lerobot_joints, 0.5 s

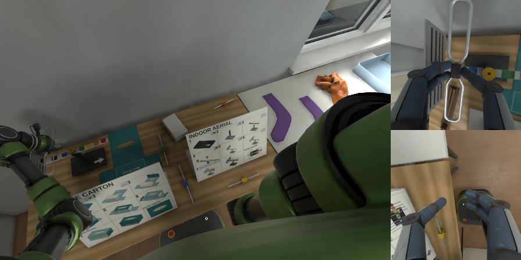R joints 97 -10 100 47 -95 85, 141 -532 835, 12 0 -99, -99 0 -12, 36, tips 0 -27 145, 12 26 147, -12 26 146. L joints 27 25 83 26 -102 59, 631 464 983, 34 33 -88, -1 -94 -35, 14, tips 0 16 145, 12 -15 145, -12 -16 146. Torso joints 719. Base. Camera 95 -24 1708, 47 -18 -87, -36 -93 0
{"right_j1.pos": 96.9, "right_j2.pos": -10.0, "right_j3.pos": 100.1, "right_j4.pos": 46.8, "right_j5.pos": -95.3, "right_j6.pos": 85.5, "right_grip.pos": 28, "right_thumb_x.pos": 0.0, "right_thumb_y.pos": -26.7, "right_thumb_z.pos": 145.4, "right_index_x.pos": 11.5, "right_index_y.pos": 25.9, "right_index_z.pos": 147.0, "right_middle_x.pos": -11.5, "right_middle_y.pos": 26.2, "right_middle_z.pos": 146.5, "left_j1.pos": 26.6, "left_j2.pos": 24.8, "left_j3.pos": 83.0, "left_j4.pos": 26.2, "left_j5.pos": -101.7, "left_j6.pos": 59.5, "left_grip.pos": 11, "left_thumb_x.pos": 0.0, "left_thumb_y.pos": 16.0, "left_thumb_z.pos": 145.3, "left_index_x.pos": 11.5, "left_index_y.pos": -15.4, "left_index_z.pos": 145.4, "left_middle_x.pos": -11.5, "left_middle_y.pos": -15.6, "left_middle_z.pos": 145.6, "t1.pos": 719.2, "forward.pos": 0.0, "left.pos": 0.0, "turn_left.pos": 0.0}

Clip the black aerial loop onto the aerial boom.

{"right_j1.pos": 96.9, "right_j2.pos": -10.1, "right_j3.pos": 100.2, "right_j4.pos": 46.8, "right_j5.pos": -95.3, "right_j6.pos": 85.4, "right_grip.pos": 28, "right_thumb_x.pos": 0.0, "right_thumb_y.pos": -27.5, "right_thumb_z.pos": 145.4, "right_index_x.pos": 11.5, "right_index_y.pos": 25.5, "right_index_z.pos": 147.0, "right_middle_x.pos": -11.5, "right_middle_y.pos": 26.9, "right_middle_z.pos": 146.6, "left_j1.pos": 28.5, "left_j2.pos": 27.7, "left_j3.pos": 73.3, "left_j4.pos": 25.7, "left_j5.pos": -99.4, "left_j6.pos": 60.0, "left_grip.pos": 0, "left_thumb_x.pos": 0.0, "left_thumb_y.pos": 8.0, "left_thumb_z.pos": 141.8, "left_index_x.pos": 11.5, "left_index_y.pos": -10.0, "left_index_z.pos": 144.0, "left_middle_x.pos": -11.5, "left_middle_y.pos": -10.3, "left_middle_z.pos": 143.9, "t1.pos": 719.3, "forward.pos": -0.1, "left.pos": 0.1, "turn_left.pos": 0.0}
